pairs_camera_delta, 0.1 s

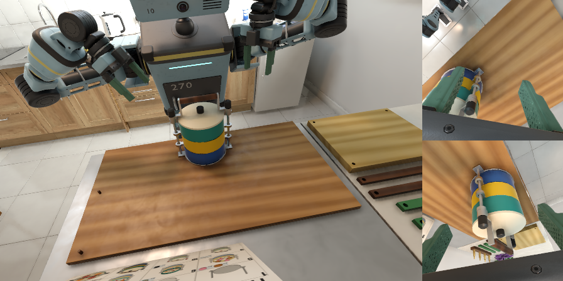R -232 -169 631, 58 66 48, 14 -66 74, 109. L 148 -233 637, 7 75 66, 70 43 -57, 70. Base. Camera 1410, -7 -75 -66

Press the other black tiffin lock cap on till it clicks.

done
